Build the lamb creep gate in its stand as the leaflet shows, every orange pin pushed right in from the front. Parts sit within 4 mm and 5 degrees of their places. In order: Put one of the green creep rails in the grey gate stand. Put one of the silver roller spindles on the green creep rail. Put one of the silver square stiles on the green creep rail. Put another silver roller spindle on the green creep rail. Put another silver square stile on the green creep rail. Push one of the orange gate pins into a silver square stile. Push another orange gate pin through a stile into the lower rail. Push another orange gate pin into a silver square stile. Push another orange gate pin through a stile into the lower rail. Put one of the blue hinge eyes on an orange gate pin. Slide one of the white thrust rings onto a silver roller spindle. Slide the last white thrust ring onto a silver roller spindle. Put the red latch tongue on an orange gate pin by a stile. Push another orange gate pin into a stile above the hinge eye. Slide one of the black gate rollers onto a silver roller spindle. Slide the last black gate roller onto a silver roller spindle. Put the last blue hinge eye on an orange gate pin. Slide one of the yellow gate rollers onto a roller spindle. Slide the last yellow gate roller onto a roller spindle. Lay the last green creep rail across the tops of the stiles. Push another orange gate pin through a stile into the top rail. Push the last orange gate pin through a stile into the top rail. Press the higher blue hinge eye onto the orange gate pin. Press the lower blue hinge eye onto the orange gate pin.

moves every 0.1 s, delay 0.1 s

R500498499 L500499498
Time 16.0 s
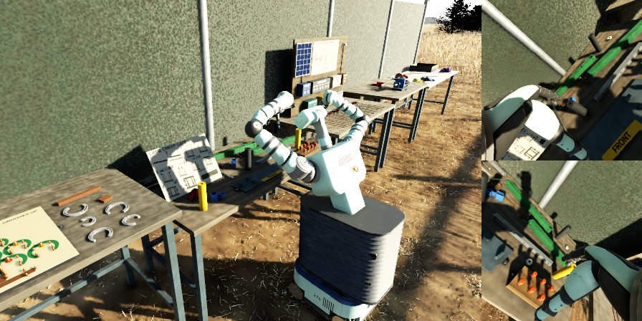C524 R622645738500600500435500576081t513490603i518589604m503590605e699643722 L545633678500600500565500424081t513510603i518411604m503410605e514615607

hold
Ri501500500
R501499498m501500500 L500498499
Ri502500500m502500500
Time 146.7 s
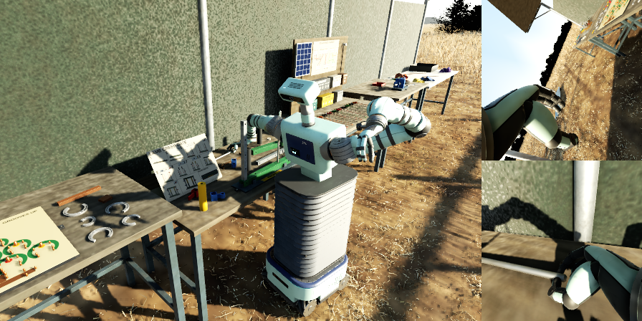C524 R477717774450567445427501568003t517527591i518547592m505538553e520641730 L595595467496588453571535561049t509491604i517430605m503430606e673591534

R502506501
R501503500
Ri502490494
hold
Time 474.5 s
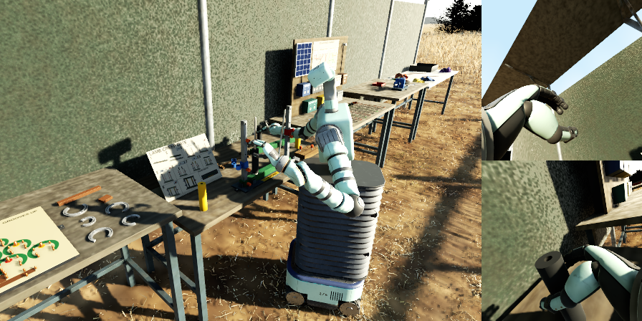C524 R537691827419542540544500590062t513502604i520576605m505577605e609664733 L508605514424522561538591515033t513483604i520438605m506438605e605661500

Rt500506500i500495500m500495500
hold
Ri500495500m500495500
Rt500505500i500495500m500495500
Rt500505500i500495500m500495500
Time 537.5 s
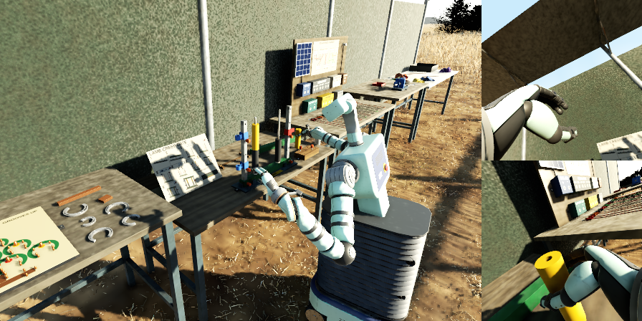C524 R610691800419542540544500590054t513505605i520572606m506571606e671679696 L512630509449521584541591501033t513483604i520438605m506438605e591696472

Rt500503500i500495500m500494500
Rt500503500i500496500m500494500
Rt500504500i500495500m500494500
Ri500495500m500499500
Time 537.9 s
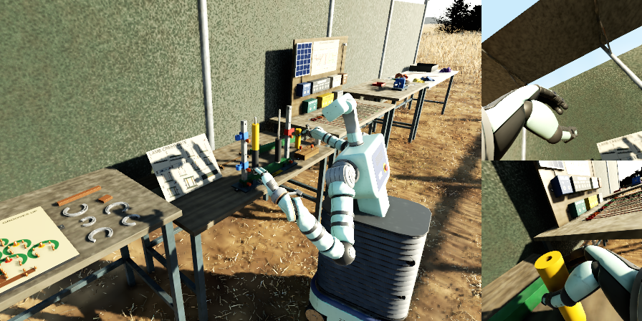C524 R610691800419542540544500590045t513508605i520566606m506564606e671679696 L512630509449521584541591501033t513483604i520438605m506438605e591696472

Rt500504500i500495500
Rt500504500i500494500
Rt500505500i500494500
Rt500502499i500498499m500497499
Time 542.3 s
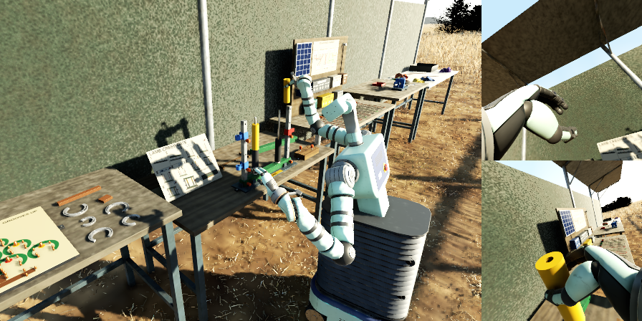C524 R571582733428542555555486582034t513513604i520559605m505561605e613638685 L512630508449521584541591501033t513483604i520438605m506438605e592696472

R487490456492490503500
R489500456491489503500e474498469
R493506465492491502500t502515497e480503474
R498507476495494501500e486506481
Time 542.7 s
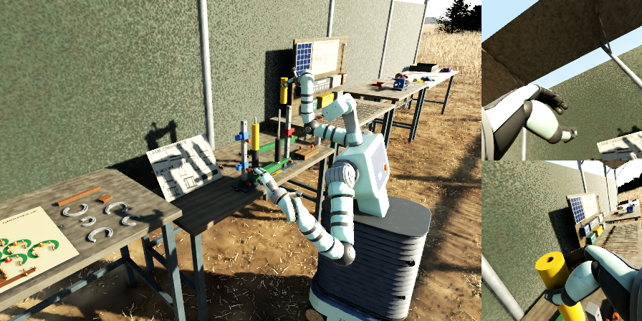C524 R565582714419544538542499591035t512513604i520559605m505561605e601636672 L511631508449521584541591501033t513483604i520438605m506438605e591696472

R501504488497497501500
hold
hold
hold
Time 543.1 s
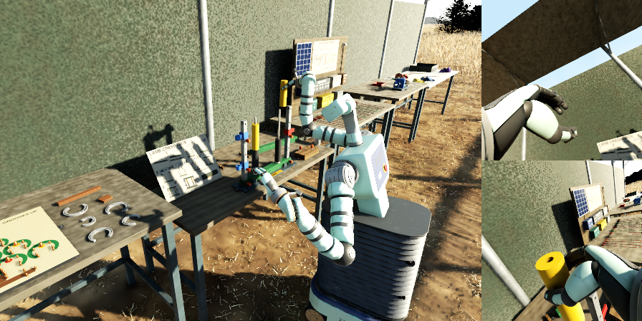C524 R564583711418545535540502592035t513513604i520559605m505561605e599637669 L512630508449522584541591501033t513483604i520438605m506438605e591696472

hold
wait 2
R502498501
hold
Rt503516498m500492497
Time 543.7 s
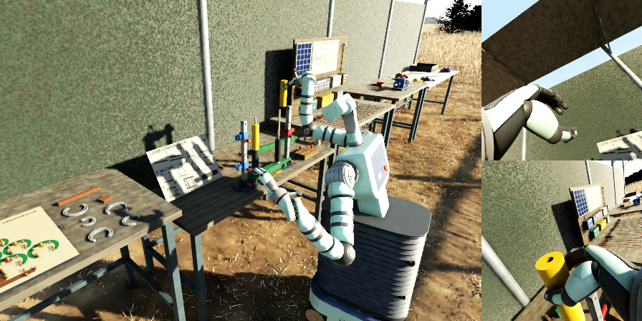C524 R564583711418545535540502592035t513513604i520559605m505561605e599637669 L511630508449521584541591501033t513483604i520438605m506438605e591696472

hold
hold
R496501495
R489503490500500499500
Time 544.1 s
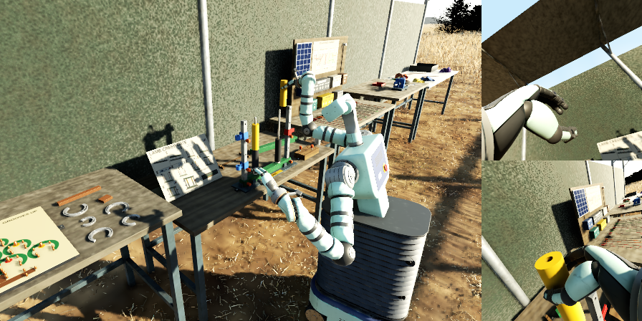C524 R563584710418545535540502592035t514513605i520559605m506561605e599637669 L512630508449521584541591501033t513483604i520438605m506438605e591696472

R488503490
R491504492
R497505496501500500500
R501505500
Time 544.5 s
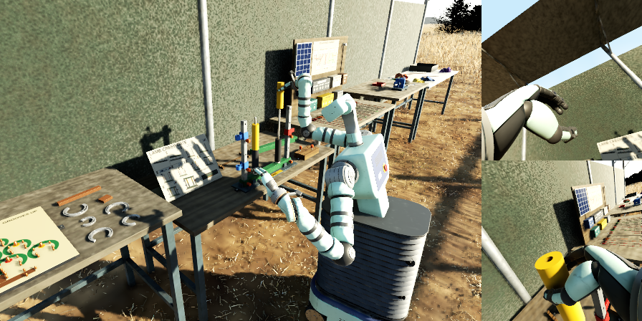C524 R558586706418545535540501592035t514513605i520559605m506561605e597640666 L511631508449521584541591501033t513483604i520438605m506438605e591696472

R502505501
R502505500
R502505500
R502506500
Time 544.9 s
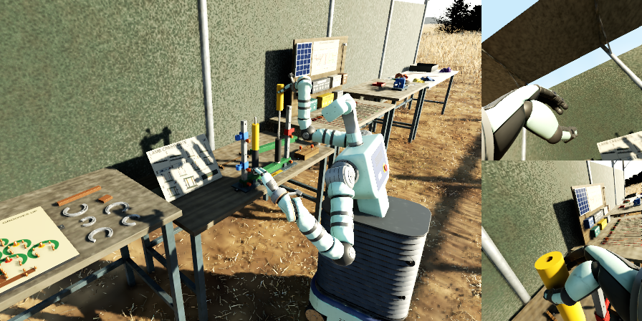C524 R558589707418545536540500592035t514513605i520559605m506561605e597643667 L511630508449521584541591501033t513483604i520438605m506438605e591696472

hold
hold
hold
R503509499e504512504
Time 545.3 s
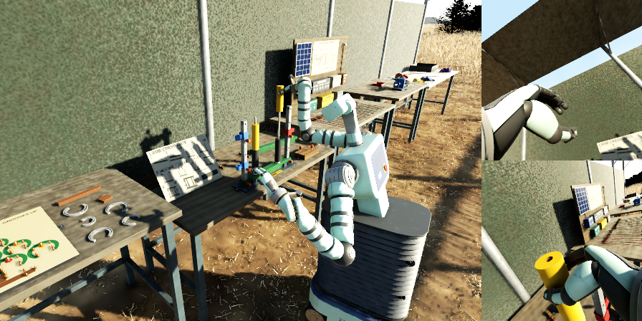C524 R559591707418545535540501592035t514513605i520559605m506561605e597644666 L511630508449521584541591501033t513483604i520438605m506438605e591696472

R503521499501500501500t500516497
R502527500
R501530501
R502531501
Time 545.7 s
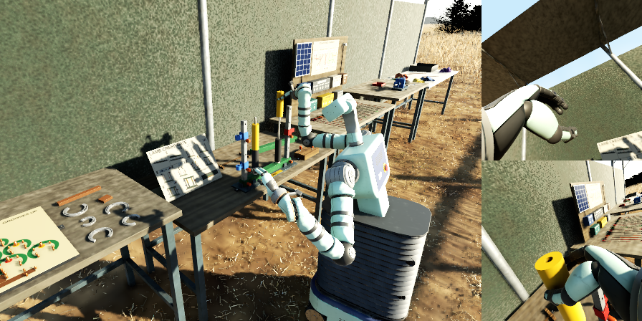C524 R559603707418544536540500592035t513513604i520559605m506561605e600656667 L511630508449521584541591501033t513483604i520438605m506438605e591696472

R502532500e511533504
R502534500
R502537501
R502538501
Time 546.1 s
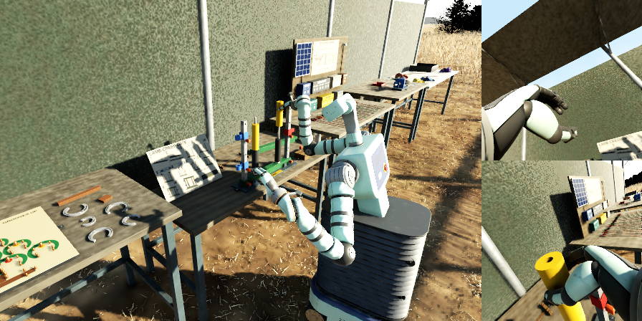C524 R559619707418544536540500592035t513513604i520559605m506561605e605671668 L512630508449521584541591501033t513483604i520438605m506438605e591696472

R501537500e521533504
R501533500
R502527501
R502518500t502516497
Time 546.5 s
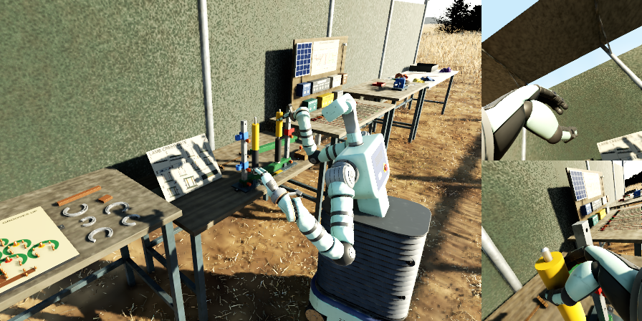C524 R559634707418544536540500592035t513513604i520559605m506561605e614684669 L512630508449522584541591501033t513483604i520438605m506438605e591696472

R502510500
hold
hold
hold
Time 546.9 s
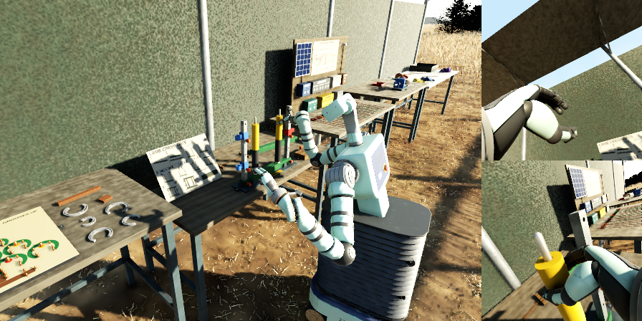C524 R559637707418544536540500592035t514513604i520559605m506561605e615686668 L512631508449521584541591501033t513483604i520438605m506438605e591696472

Rt501512499i499494499m499494499
Rt500504500i500498500m500498500
Rt500499500i500501500m500501500
Rt500499500i500501500
Rt500499500i500502500m500502500
R501499500t500498500i500502500m500502500
Rt500495500i500507500m500507500
Rt499490500i500513500m500511500
Rt499493500i500512500m500510500
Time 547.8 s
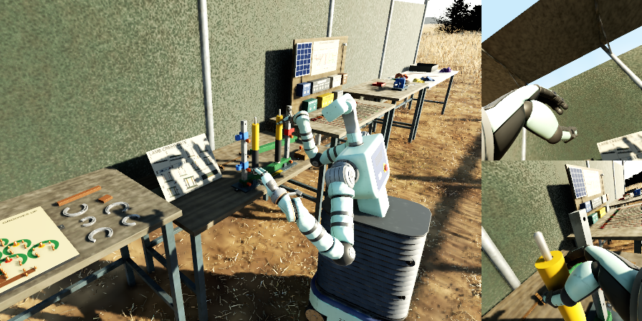C524 R559637707418544536540500592050t513506605i520568606m506569605e615686668 L511630508449521584541591501033t513483604i520438605m506438605e591696472

hold
hold
Rm499501500
R503499500t500501500
R508499498t500501500
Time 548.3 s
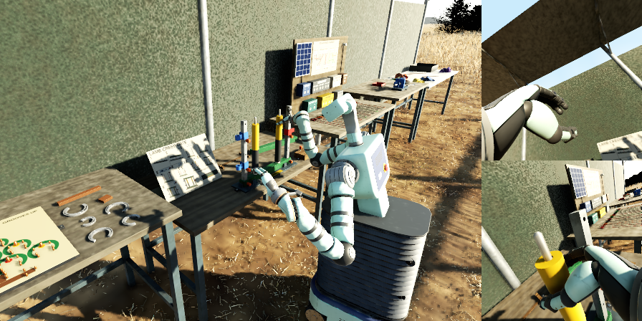C524 R559637707418544536540500592061t513502605i520575606m506575605e615686668 L511630508449521584541591501033t513483604i520438605m506438605e591696472

R514499495
R522498492e503507495
R529500490501500500500e505510494
R533508493503497500500e518519499
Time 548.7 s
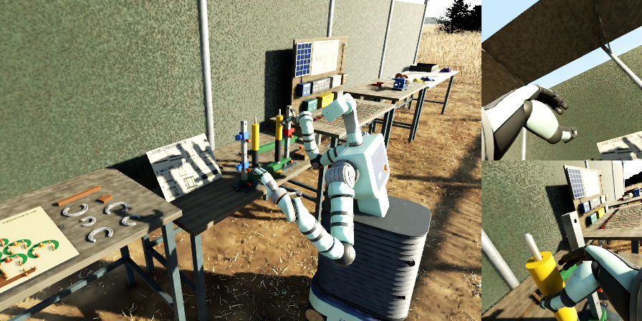C524 R566637704418544536540500592060t513503605i520575606m505575605e616690665 L511630508449521584541591501033t513483604i520438605m506438605e591696472

R535518500505493499500
R537525512507490497500
R538528522508488495500
R537526529508487493500e582517527
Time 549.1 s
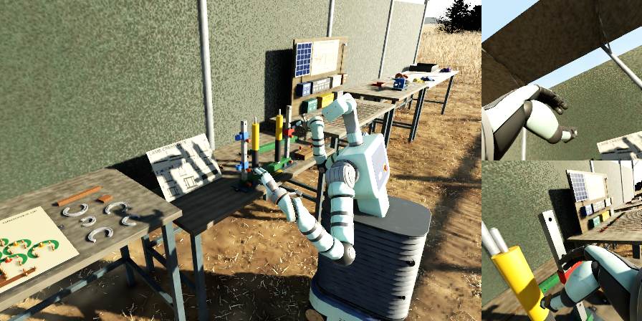C524 R581647706415544530529490595060t513503605i520575606m505575605e640702671 L511631508450521584541591501033t513483604i520438605m506438605e591696472

R535522533507487491500e579506523
R533520536505488489500e568498516
R530520540503489488500
R527520542502489487500
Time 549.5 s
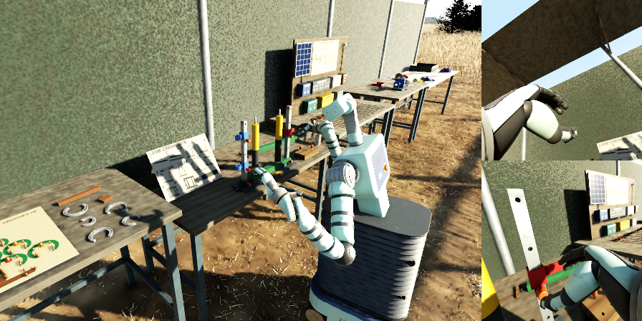C524 R596658720418555518507479598060t513503605i520575606m505575605e671702679 L512630508449521584541591501033t513483604i520438605m506438605e591696472

R524520543502490487500
R521521543502491487500
R519523544501491486500
R516525544500490485500e507483513
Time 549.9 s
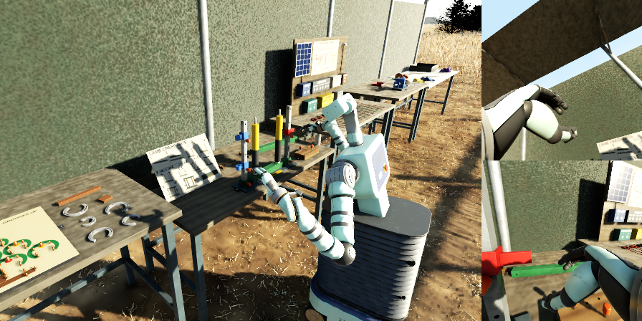C524 R607668739429570506487478597060t513503605i520575606m505575605e683695683 L512630508449521584541591501033t513483604i520438605m506438605e591696472

R513527543499490485500e498483514
R510529541499491485500e493482516
R507530539499492485500e487482516
R504531536498492486500
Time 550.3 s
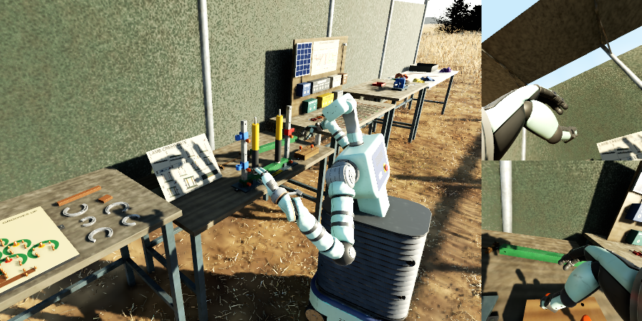C524 R613682758446584495468485593060t513503605i520575606m505575605e681687690 L512630509449521584541591501033t513483604i520438605m506438605e591696472

R501529531498493487500
R500523523499495490500
R500516515500496493500
R499508507500498496500
